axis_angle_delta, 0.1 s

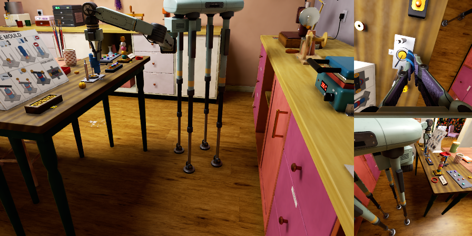R 698 256 993, -1 -1 -100, -95 32 0, 6. Base. Camera 648 1724 1285, -24 -87 -43, -96 27 -1

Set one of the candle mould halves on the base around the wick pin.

position: 1.0 0.1 -0.8; rotation: 0.85 -0.51 -0.11 0.2; gripper: 0.0
base: 0.0 0.0 0.0
